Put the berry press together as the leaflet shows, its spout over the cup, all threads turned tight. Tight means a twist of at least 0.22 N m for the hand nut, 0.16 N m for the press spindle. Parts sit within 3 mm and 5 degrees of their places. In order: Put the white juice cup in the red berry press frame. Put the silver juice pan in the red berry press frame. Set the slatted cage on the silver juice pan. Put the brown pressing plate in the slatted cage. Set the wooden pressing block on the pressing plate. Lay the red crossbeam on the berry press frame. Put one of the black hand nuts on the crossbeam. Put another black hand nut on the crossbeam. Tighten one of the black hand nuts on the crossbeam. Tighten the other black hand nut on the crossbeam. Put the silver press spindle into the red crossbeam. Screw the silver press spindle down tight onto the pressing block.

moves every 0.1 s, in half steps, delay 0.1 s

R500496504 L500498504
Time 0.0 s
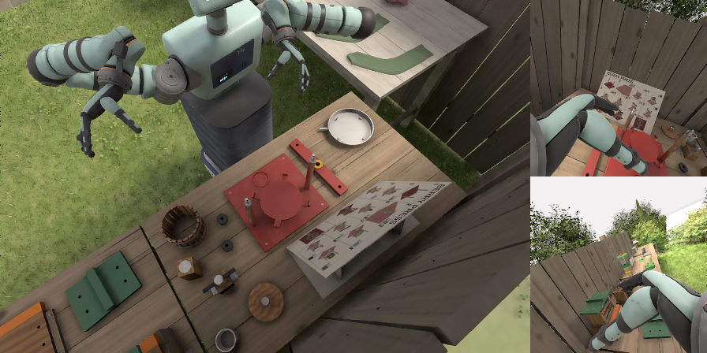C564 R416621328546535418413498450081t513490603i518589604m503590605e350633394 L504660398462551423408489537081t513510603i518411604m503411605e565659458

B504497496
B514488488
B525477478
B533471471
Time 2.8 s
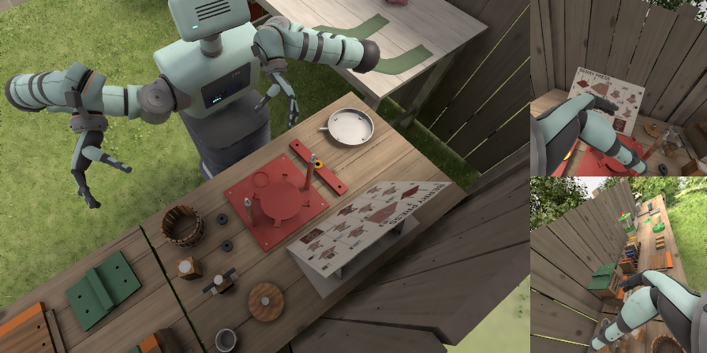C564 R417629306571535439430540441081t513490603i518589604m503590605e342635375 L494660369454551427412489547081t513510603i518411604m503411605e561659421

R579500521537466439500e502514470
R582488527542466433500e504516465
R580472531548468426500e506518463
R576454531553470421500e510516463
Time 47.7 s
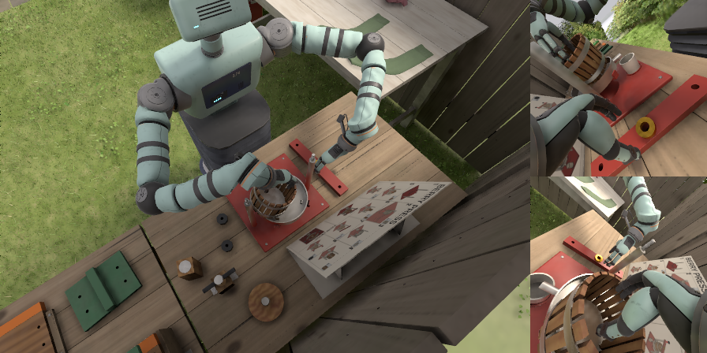C564 R496702336488599496593513534059t513503604i518577605m503574605e412681321 L538731370492599509578500562058t512496605i518425605m503425605e574675449

R492500503494500517500m500504500
R494500503496500515500
R496498500495500511500m500501500
R496498500497500508500
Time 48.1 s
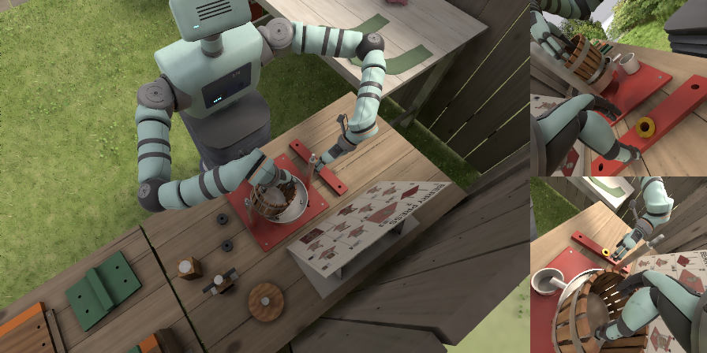C564 R495703336476597492591525533064t513501605i518577605m503578605e415676322 L538731370492599509578500562058t512496605i518425605m503425605e574675449

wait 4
R498498500
hold
hold
hold
R496504500
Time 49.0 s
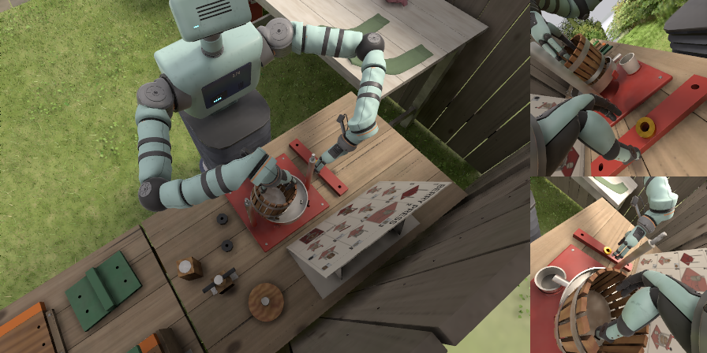C564 R495703336473596491590528533064t513501605i518577605m503578605e416675322 L538731370492599509578500562058t512496605i518425605m503425605e574675449

R494510499502500502500
R492514497504500502500
R492512497t500497500i500503500m500503500
R494506499502500500500t500492500i500509500m500508500
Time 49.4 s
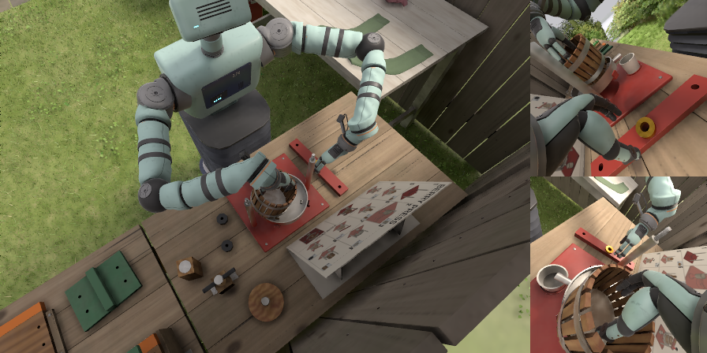C564 R493706335473596493590528533064t513501605i518577605m503578605e416676322 L538731370492599509578500562058t512496605i518425605m503425605e574675449

Rt500489498i500511499m500514499
Rm500513499
Rm500510499
Rt500494498m500509498
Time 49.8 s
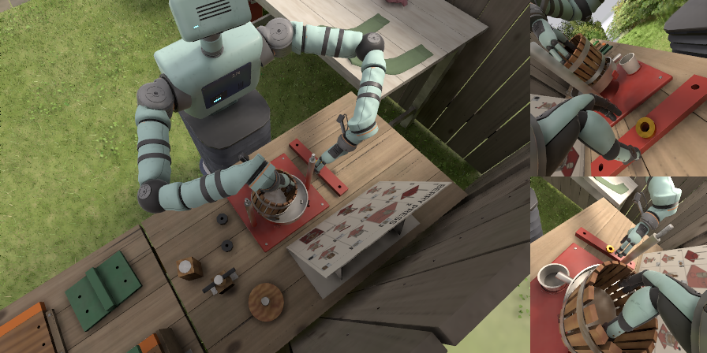C564 R493706335473596494590528534081t512495605i518589604m503588606e415677321 L538731370492599509578500562058t512496605i518425605m503425605e574675449

Rt501492498
Rt501490498
Rt501489497
Rt502488496
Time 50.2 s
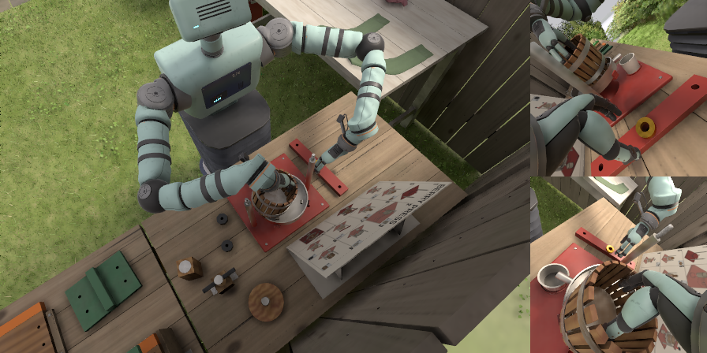C564 R493706335473596494590528534081t512495605i518589604m504589606e415677321 L538731370492599509578500562058t512496605i518425605m503425605e574675449

Rt502487496
Rt502486495
Rt501486495
Rt501485494m500509497
Rt501485494
Rt502484493m499511496
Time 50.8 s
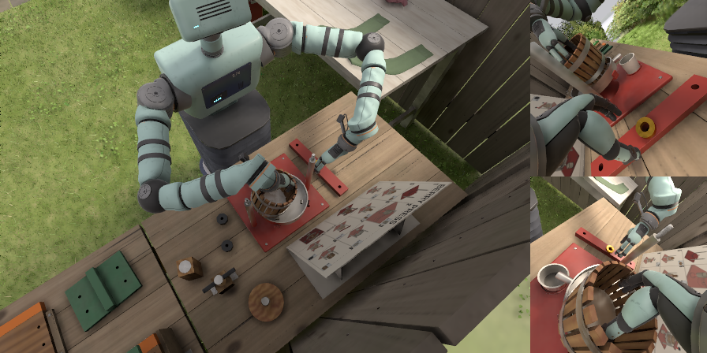C564 R493706335473596494590528534081t512494605i518589604m504587606e415677321 L538731370492599509578500562058t512496605i518425605m503425605e574675449

Rt502483493
Rm499512496
Rt502482492m499513496
Rt502481492
Rt502481491m498514495
Rt502480491
Rt502479491m498515495
hold
Rt503478490m499516494
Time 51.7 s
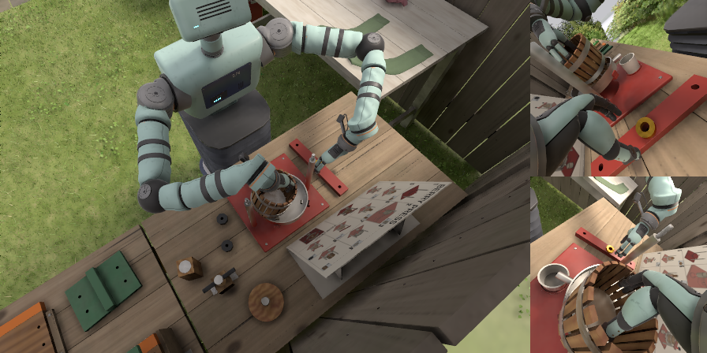C564 R493706335473596494590528534081t512494604i518589604m503587606e415677321 L538731370492599509578500562058t512496605i518425605m503425605e574675449

Rt503477490m499517494
hold
Rt504476489m499518493
hold
Rm499518493
Rm499519493
Rt505475488m499519492
Rm499520492
Rt505474488
Rt505474487m499520492
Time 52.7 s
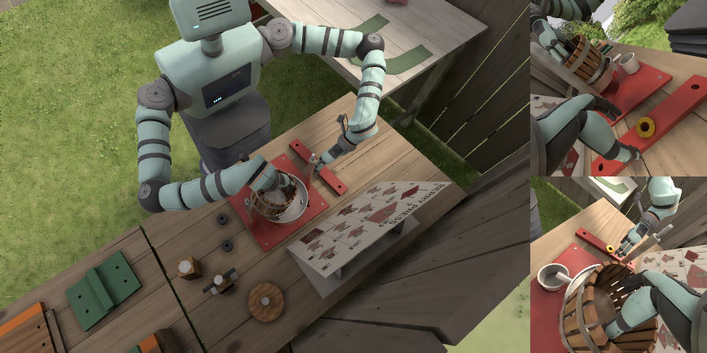C564 R493706335473596494590528534081t513494605i518589604m503587606e415677321 L538731370492599509578500562058t512496605i518425605m503425605e574675449

Rt505473487m499521492
Rt505472486m499521491
hold
Rt504471485
Rt504470485m499522491
hold
Rt504470484m498522490
Rm498522490
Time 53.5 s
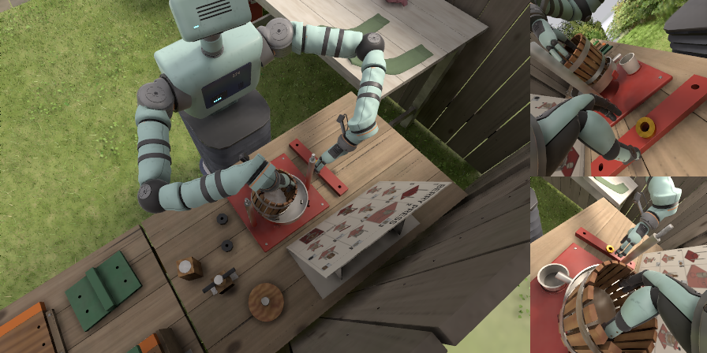C564 R493706335473596494590528534081t513494605i518589604m504588606e415677321 L538731370492599509578500562058t512496605i518425605m503425605e574675449

Rt504469484
Rm498523490
hold
Rt504468483m498523490
hold
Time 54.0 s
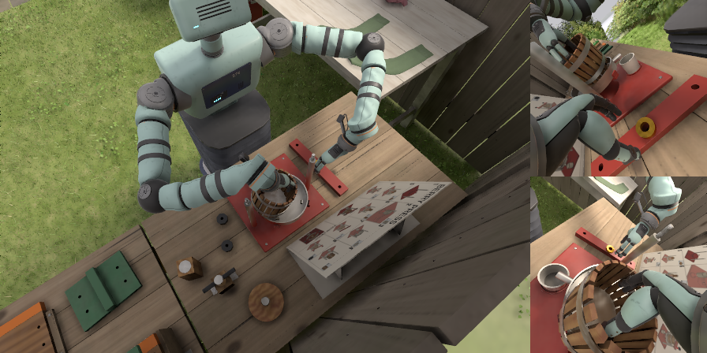C564 R493706335473596494590528534081t513495605i518589604m504588606e415677321 L538731370492599509578500562058t512496605i518425605m503425605e574675449

Rt503467482m497524489
Rt503467481
Rt503466481
Rt503465480
hold
Rm498525489
hold
R498494502
R500488502500500496500t504466481m498525488
R500480502501500494500m498526488
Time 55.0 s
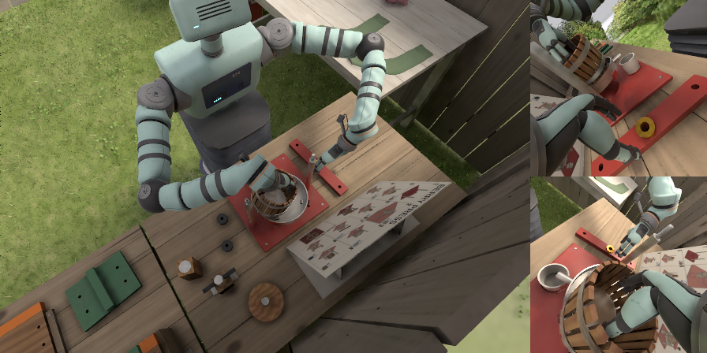C564 R493706335474596494590527534081t513494605i518589604m503588606e415677321 L538731370492599509578500562058t512496605i518425605m503425605e574675449

R498480502503500490500t505466481
R500482502504500485500
R500486502506500481500t505467482
R502490502506500479500
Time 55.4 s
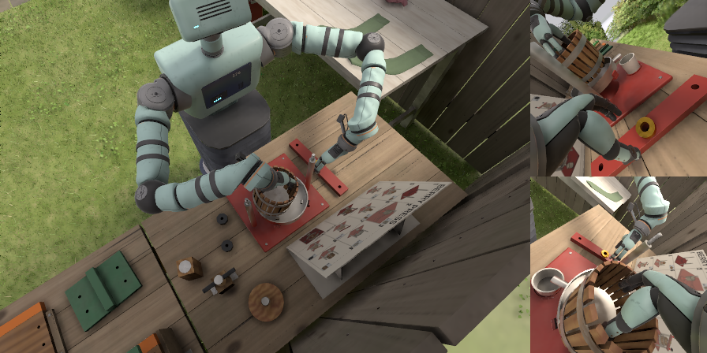C564 R494703335482598496592518534081t513495605i518589604m503588606e413678321 L538731370492599509578500562058t512496605i518425605m503425605e574675449

R506492503506500479500e490536503
R508492503506500481500m498527487
R511496505504500485500t506468482
R511496505503500490500
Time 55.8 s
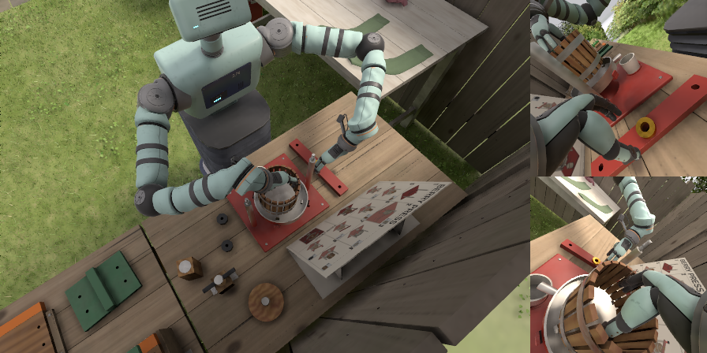C564 R496702335497600501594503535081t513495605i518589604m503588606e409684322 L538731370492599509578500562058t512496605i518425605m503425605e574675449

R504496504501500494500
Rt505468483
hold
Rt504469483m498527487
R498498502
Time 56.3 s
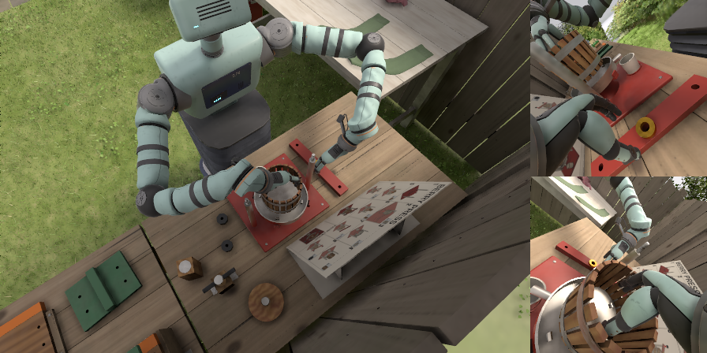C564 R498702336501600502594499535081t514495605i518589604m503589606e409687322 L538731370492599509578500562058t512496605i518425605m503425605e574675449

R500510500t503469484
R498520500
R498524500t504469484
R498522502t504469484
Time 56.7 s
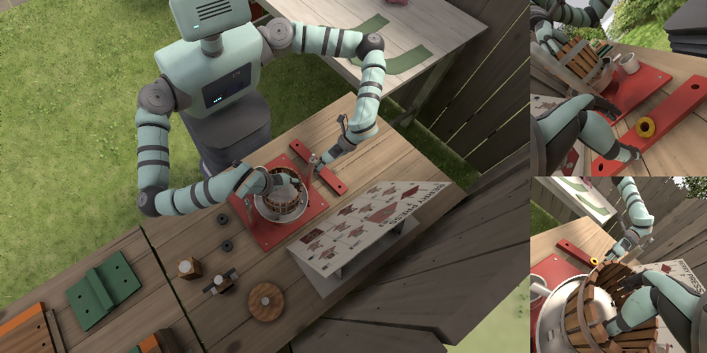C564 R498706336500600502594499535081t513496605i518589604m503590605e409689322 L538731370492599509578500562058t512496605i518425605m503425605e574675449

R498518502
R498516502
R498508502t503469484
hold
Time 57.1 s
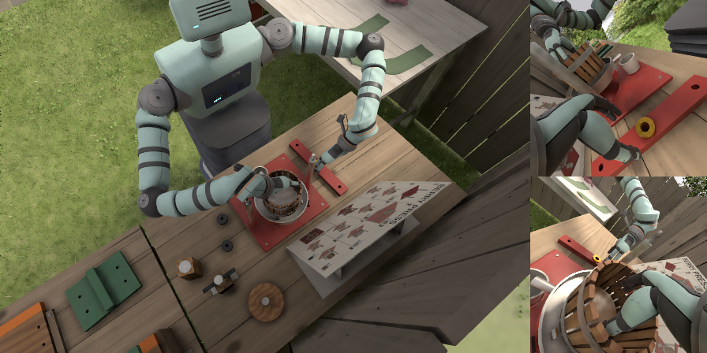C564 R498711336501600502594499535081t513496605i518589604m503590605e408692323 L538731370492599509578500562058t512496605i518425605m503425605e574675449

Rm498525488
hold
Rt501486495i500497501m499510496
Rt500498499i500492501m500495500
R498496500t500501499i500495501m500490500
Rt500502499m500494500
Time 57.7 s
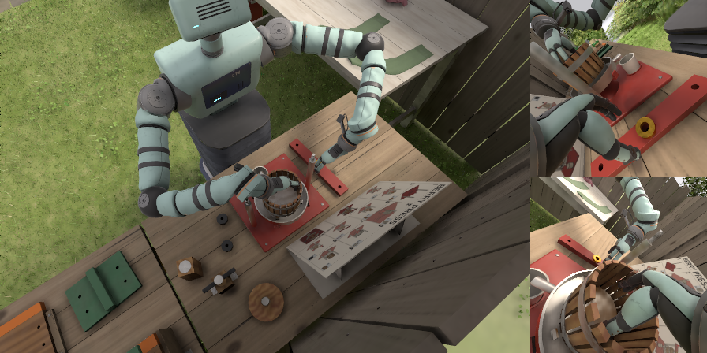C564 R498711336501600502594499535078t513496605i518585606m503589605e408692323 L538731370492599509578500562058t512496605i518425605m503425605e574675449

R498494502m500494501
Ri500503498m500496500
R498494502t500495499i500503498m500497500
Ri500503498
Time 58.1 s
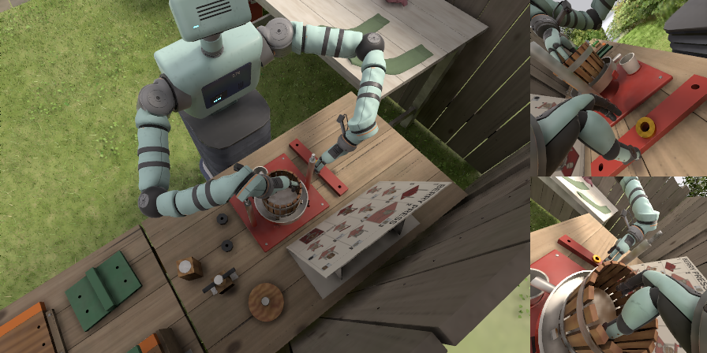C564 R498710336501600502594499535068t513498604i518579607m503579605e408692323 L538731370492599509578500562058t512496605i518425605m503425605e574675449

R498490500t500501500i500507498
R498466500t500521501i500497501m500494500
R498442500t501530499i500490501m500491499
R498436498500504502500t502537495i499481502m500488499
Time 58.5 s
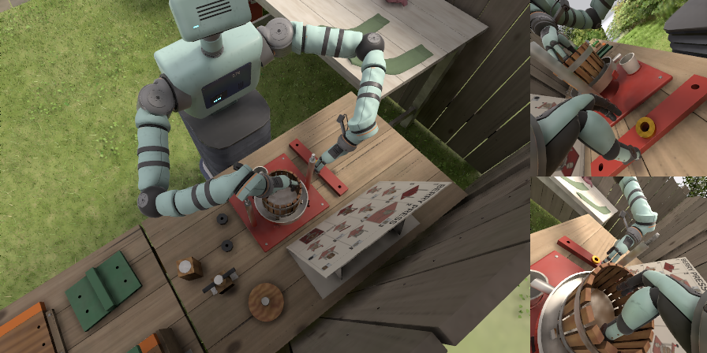C564 R498707335501600502594499535066t513500605i518580607m503578605e409690322 L538731370492599509578500562058t512496605i518425605m503425605e574675449

R497438488500510502500t500492499i500507498m500498501
R495444470500520500500t499486500i500509497m500497501
R492454453500530500500t499485501i501509497
R489466439498536500500
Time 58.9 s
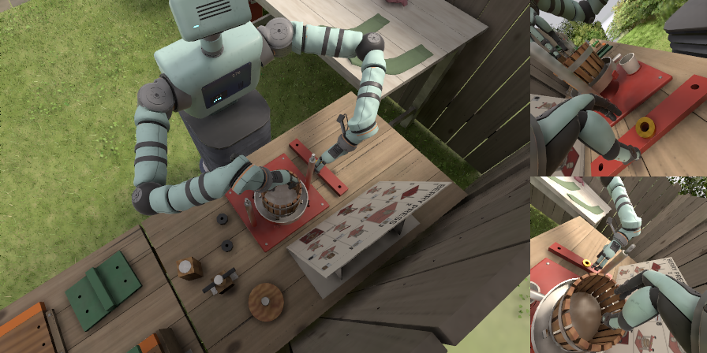C564 R497694332500600502596500527045t513514605i517575608m503570605e409680321 L538731370492599509578500562058t512496605i518425605m503425605e574675449

R488476429498538498500i500495499
R486488417500538498500t500504500i500499500m500499500
R483498407498538500500t501519497i500491500m500494499
R481508404498538500500t500499500i500500499m500500499
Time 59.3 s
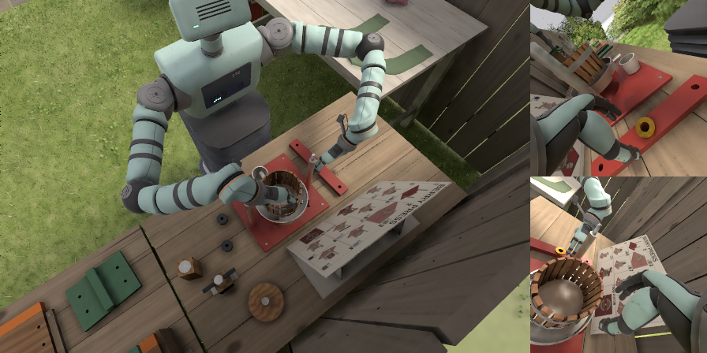C564 R495689316501600502600499499046t513511605i518573606m504568605e405675321 L538731370492599509578500562058t512496605i518425605m503425605e574675449

R480516402498538500500t500495500i500498499m500502500e500512500
R481526404498538500500i500498500m500503501
R481534408498536500500i500497500
R484540411498536500500
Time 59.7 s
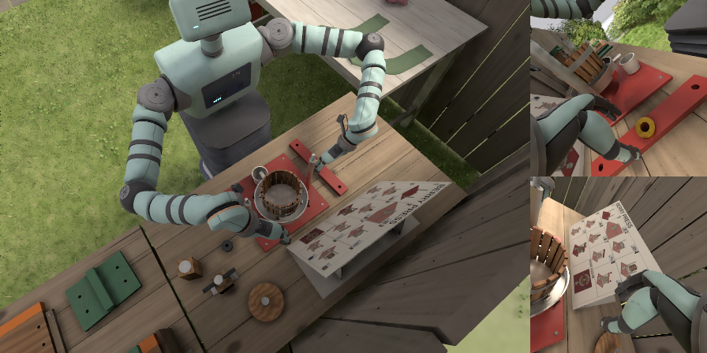C564 R491693294501600502595500470043t513513604i518570605m504567605e404676321 L538731370492599509578500562058t512496605i518425605m503425605e574675449

R484546415498538500500
R484552419498538502500
R485558421496538502500
R487568425496536500500
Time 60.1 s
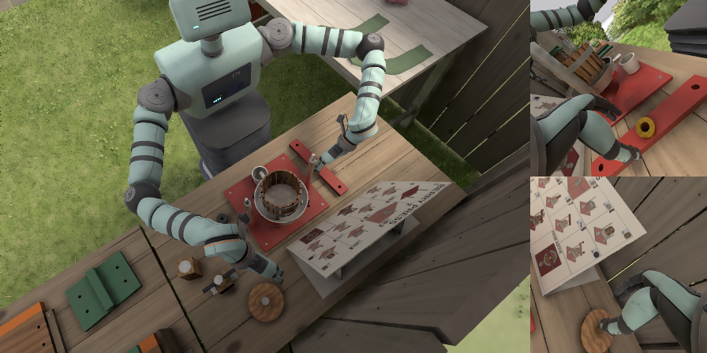C564 R488704274500600502583501445044t513511604i518568605m504568606e406679321 L538731370492599509578500562058t512496605i518425605m503425605e574675449

R488574431498534500500
R490568453498524500500
R495554476498514500500
R497532492
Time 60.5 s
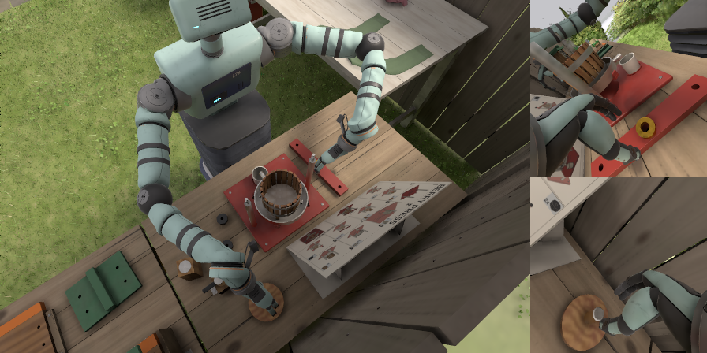C564 R485719259500600501568501426044t513511604i518568605m504568606e412684322 L538731370492599509578500562058t512496605i518425605m503425605e574675449

R498508500498502500500
hold
hold
hold
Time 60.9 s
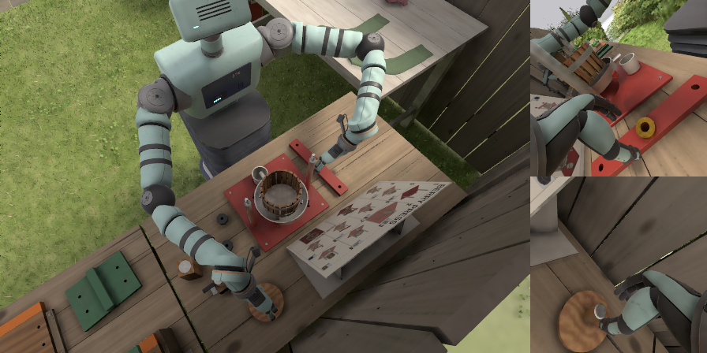C564 R485723258500600500566500424044t513511604i518568605m504568606e413686322 L538731370492599509578500562058t512496605i518425605m503425605e574675450

hold
R498516502
R498536502
R498544502
R498544502
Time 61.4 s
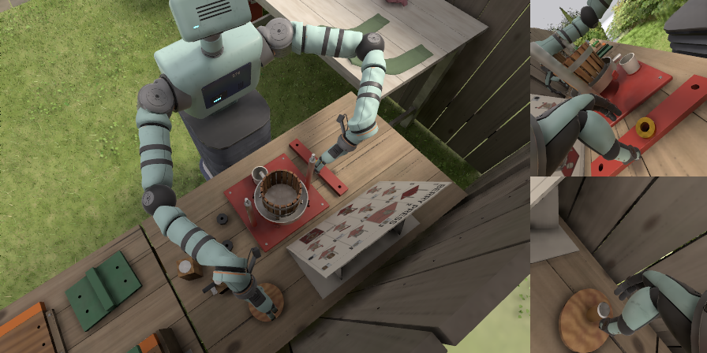C564 R485727258500600500566500424044t513511604i518568605m504568606e413688323 L538731370492599509578500562058t512496605i518425605m503425605e574675449

R498534502
R496524504
R498512504
hold
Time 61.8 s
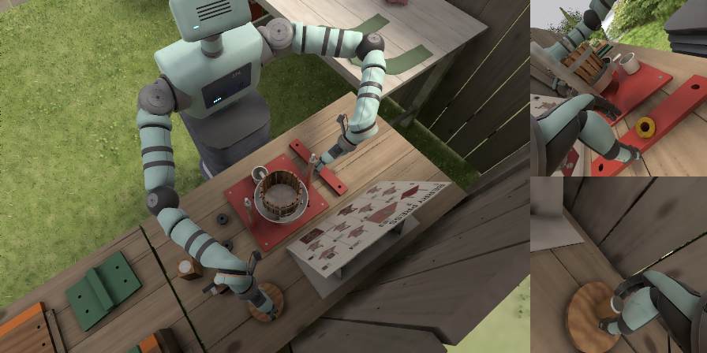C564 R485736258500600500566500425044t513511604i518568605m504568606e414692324 L538731370492599509578500562058t512496605i518425605m503425605e574675449

hold
Rt500503500i500497500m500496499
Rt500505500i500495500m500494499
Ri500495500
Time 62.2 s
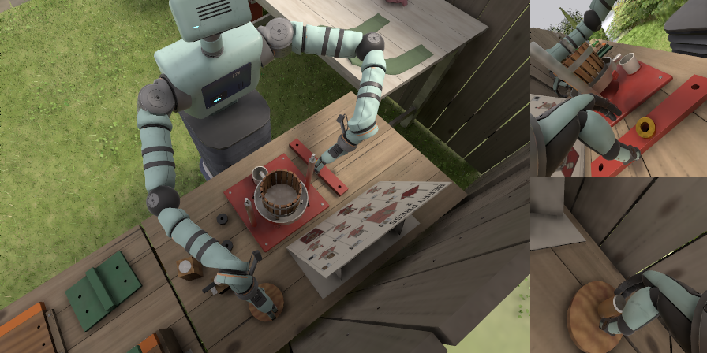C564 R485737258500600500566500425041t513512604i518566605m504566605e414692324 L538731370492599509578500562058t512496605i518425605m503425605e574675449

Rt500505500i500495500m500495500
Rt500504500i500495500m500496500
Rt500504500i500495500m500496500
Rt499504500i500495500m500496500
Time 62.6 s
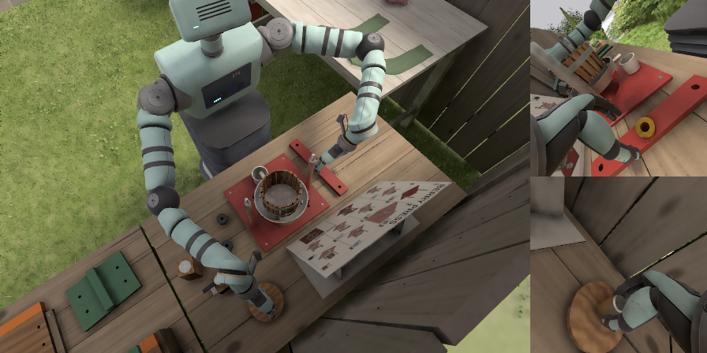C564 R485737258500600500566500425029t513518604i518560605m504559605e414692324 L538731370492599509578500562058t512496605i518425605m503425605e574675449

Rt499504500i500495500m500496500
Rt500504500i500495500m500496500
Rt500499500i500497500m500496500
Ri500500499m500496501
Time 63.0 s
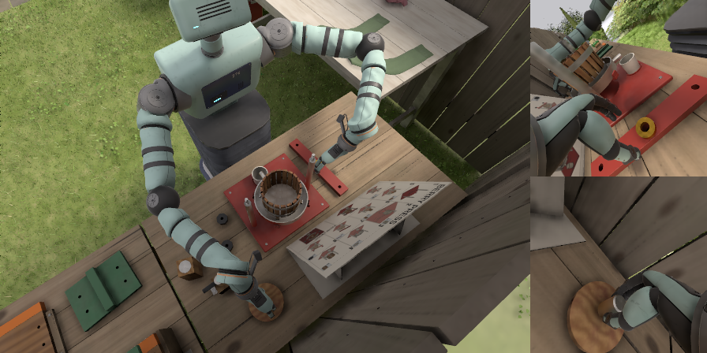C564 R485736258500600500566500425022t513520605i518555606m504554605e414692324 L538731370492599509578500562058t512496605i518425605m503425605e574675449

Rm500496501
Ri500501500m500495500
Rt500505499i500498500m500499499
Rt501510498i500495499m500499498
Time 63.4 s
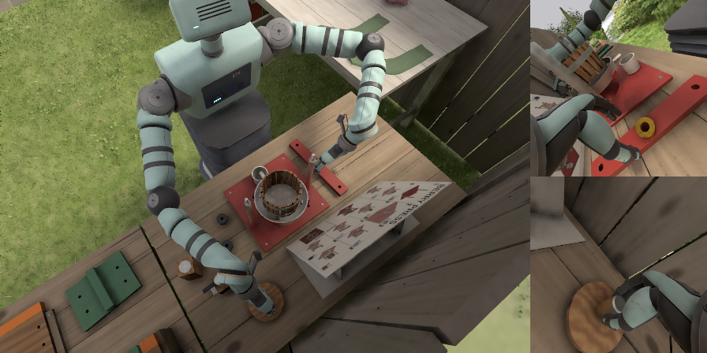C564 R485736258500600500566500425022t513519605i518556605m504551606e414692324 L538731370492599509578500562058t512496605i518425605m503425605e574675449

hold
Rm500497499
Rt500509498i500494499
Rt501511498m500496499
Ri499493498
Rt501512498i499492498m500495499
Rm500495498
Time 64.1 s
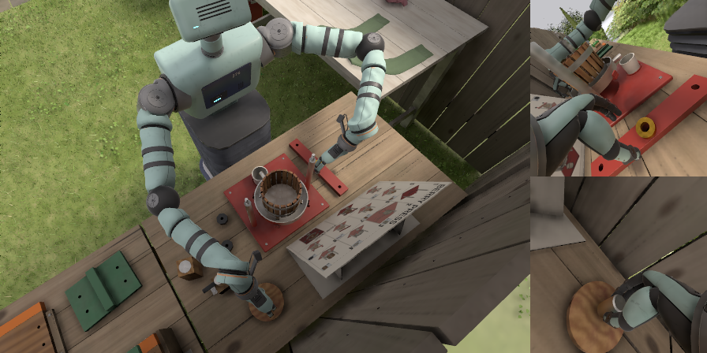C564 R485737258500600500566500425019t513521604i518554605m503551605e414692324 L538731370492599509578500562058t512496605i518425605m503425605e574675449

hold
R498488502
R498472502
R499462506
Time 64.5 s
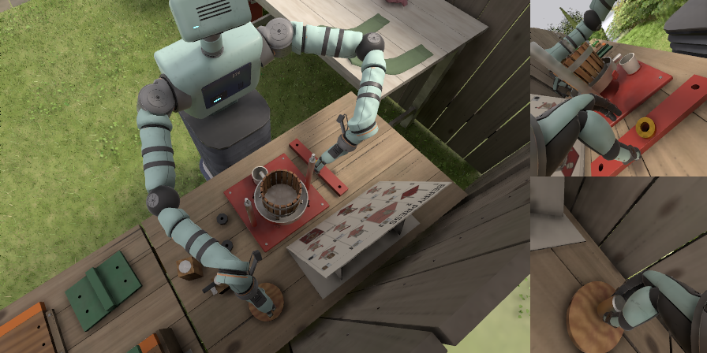C564 R485735258500600500566500425019t513521605i518554605m503551605e413691323 L538731370492599509578500562058t512496605i518425605m503425605e574675449

R499462510
R500456518500496500500t500514496i500491497
R502446530500494500500t500515496i500490497
R503432542500492500500t501517495i500489496m501495498
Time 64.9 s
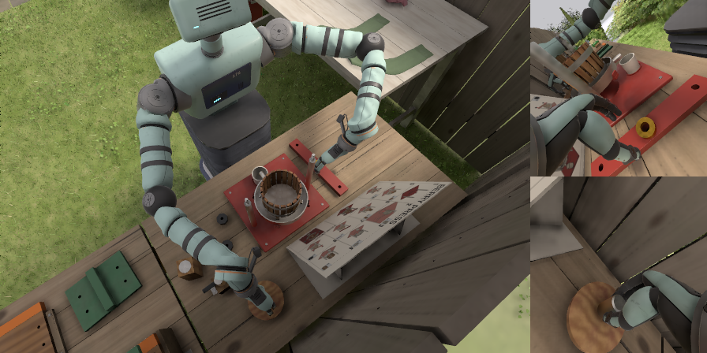C564 R486728260500600500567500425019t513521605i518554605m503551605e412689323 L538731370492599509578500562058t512496605i518425605m503425605e574675450

R506416552500488500500
R509408559500488500500e485460494
R510408565500488500500
R510412571502486500500
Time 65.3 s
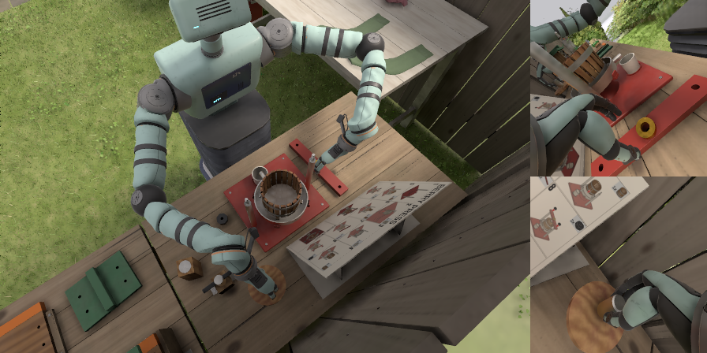C564 R487712270500600499572500430018t512522605i519554605m504551605e406683321 L538731370492599509578500562058t512496605i518425605m503425605e574675450

R513418577502486500500
R514426581500488500500
R516434587500488500500
R519440592502488500500
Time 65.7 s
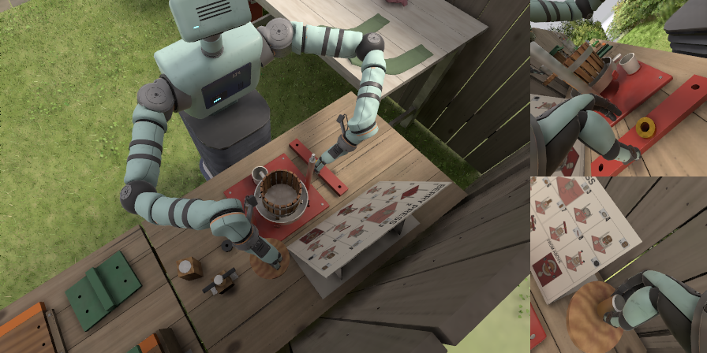C564 R490695286500600499578499438018t512522605i519554605m504551605e404675321 L538731370492599509578500562058t512496605i518425605m503425605e574675449

R520448598502488500500
R520454600502488500500
R520460602502486500500
R518472603502486500500
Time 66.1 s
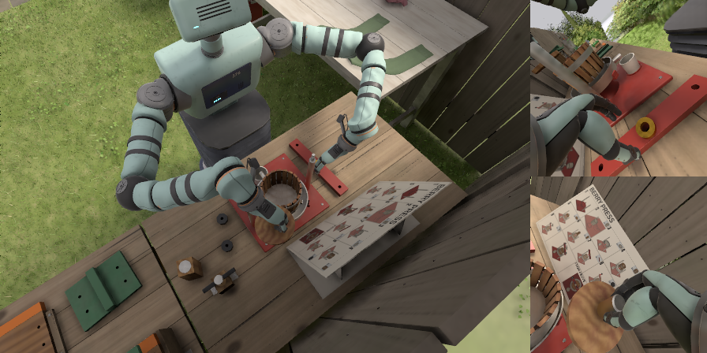C564 R495683309500600499584499446018t512522605i519554605m504551605e407666321 L538731370492599509578500562058t512496605i518425605m503425605e574675449

R516484599502486500500
R512500589502488500500
R509518575502488500500
R507528556500490500500
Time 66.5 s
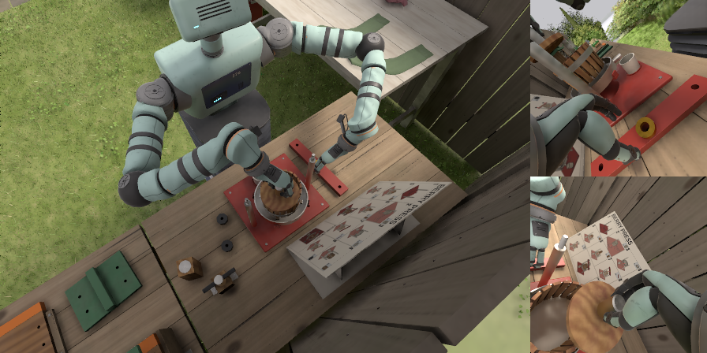C564 R498682329501600499589499454018t512522605i519554605m504551605e410664321 L538731370492599509578500562058t512496605i518425605m503425605e574675449

R502532532
R500524516502498500500
R499510506
hold
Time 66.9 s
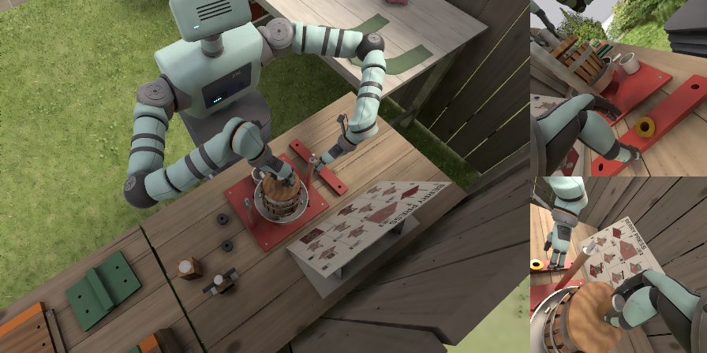C564 R499688336500600500590499457018t512522605i519554605m504551605e411667321 L538731370492599509578500562058t512496605i518425605m503425605e574675449

hold
R496502500502500500500
R496508498504500502500t503517495
R498512498
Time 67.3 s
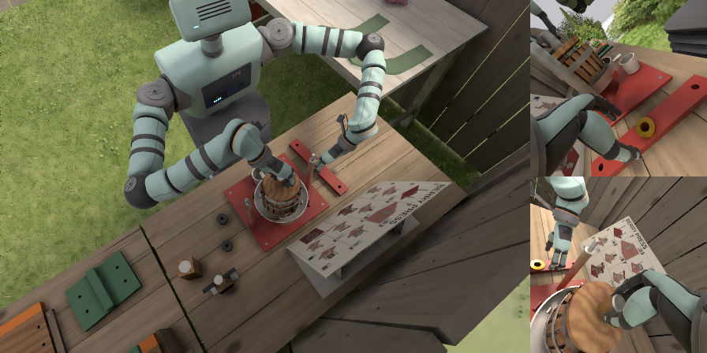C564 R499689336501600501591500458018t512522605i519554605m504551605e411668321 L538731370492599509578500562058t512496605i518425605m503425605e574675449

R498514500
R498514502
R498512502
R498508502
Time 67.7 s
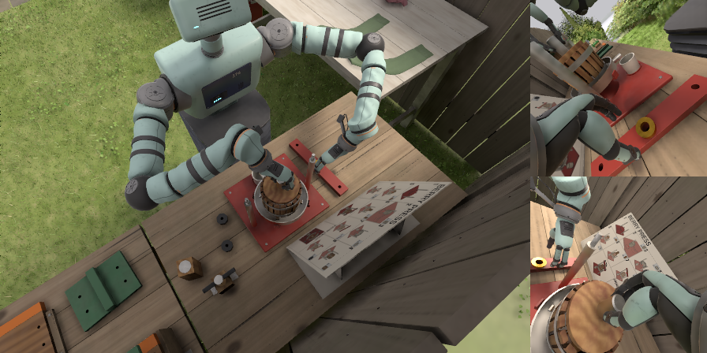C564 R499693335500600502591501458018t513522605i519554605m504551605e410670321 L538731370492599509578500562058t512496605i518425605m503425605e574675449

hold
hold
hold
R498512502
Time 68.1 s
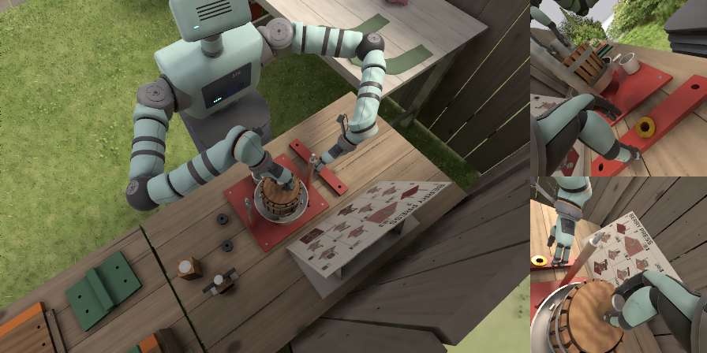C564 R499695335500600502591501458018t513522605i519554605m504551605e410671321 L538731370492599509578500562058t512496605i518425605m503425605e574675449

R498530502
R498542502
R496548500e498544502
R496548500
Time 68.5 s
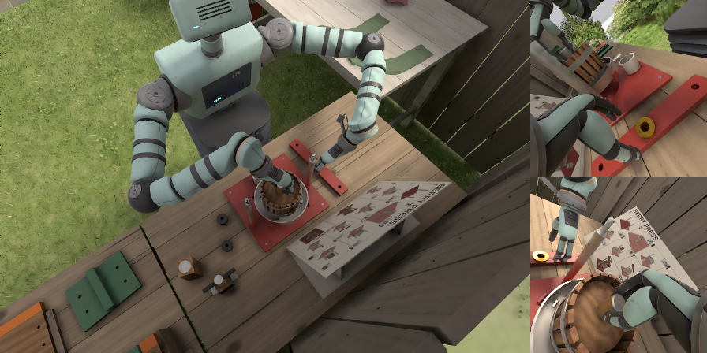C564 R499702335500600502591501458018t513522605i519554605m504551605e410675321 L538731370492599509578500562058t512496605i518425605m503425605e574675449

R498548500
R498542502
R496536502
R498526500
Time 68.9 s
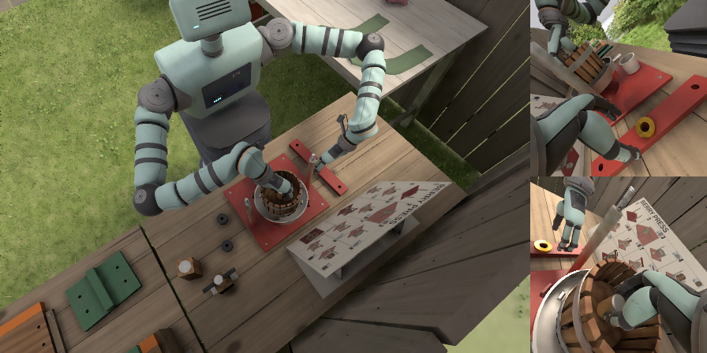C564 R499713335500600502591501458018t513522605i519554605m504551605e408683321 L538731370492599509578500562058t512496605i518425605m503425605e574675449

R498516500
R498506502
hold
hold
Rt500508498i499494498m500498499
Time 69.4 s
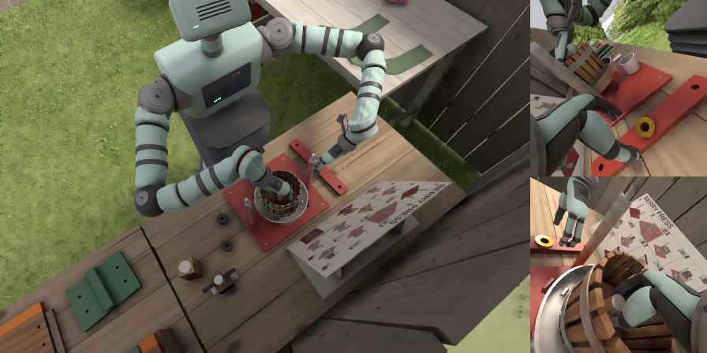C564 R499717335500600502591501458019t513521605i518554605m504551605e408687322 L538731370492599509578500562058t512496605i518425605m503425605e574675449

Rt500499500i500499500m500499500
R498496500i500501500m500501500
Rt500499500i500502500m500502500
R498494502t500499500i500502500m500503500
Rt500498500i500503500m500503500
R498494502t500493500i500508500m500511500
R498492500m500511500
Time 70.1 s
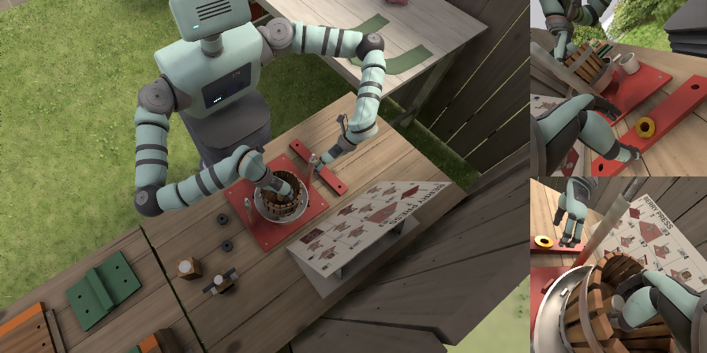C564 R499716335500600502591501458025t513518605i519558605m504555605e408686322 L538731370492599509578500562058t512496605i518425605m503425605e574675449

R498476500t500496500i499505500
R498458502t500499500i499502500
R498438502
R498428502
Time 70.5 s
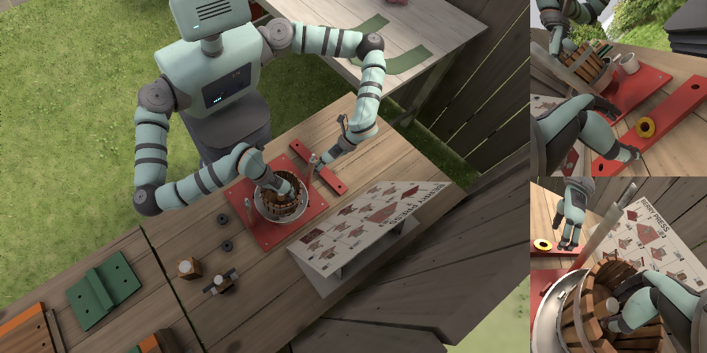C564 R499712335500600502591501458038t513513605i518564605m504565605e408683321 L538731370492599509578500562058t512496605i518425605m503425605e574675449

R498436502
R496452502
R498474500
R498490500
